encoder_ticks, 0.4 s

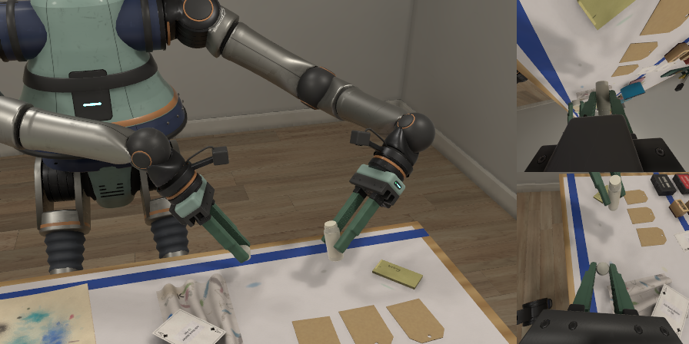R joints 80 -11 -94 56 -94 45 -8, 499 230 56, 19 58 -79, 96 -27 4, 24. L joints 43 52 -23 58 105 -82 87, 548 377 81, 37 -71 -60, 93 28 23, 24. Torso joints 261. Camera 1227 93 623, -85 19 -49, 23 97 -1
2955,1924,977,2688,977,2559,1951,24,2535,2644,1783,2707,3243,1119,3033,24,261

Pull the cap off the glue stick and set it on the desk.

2911,1897,964,2626,979,2541,1921,0,2565,2650,1813,2531,3244,1127,3044,0,261
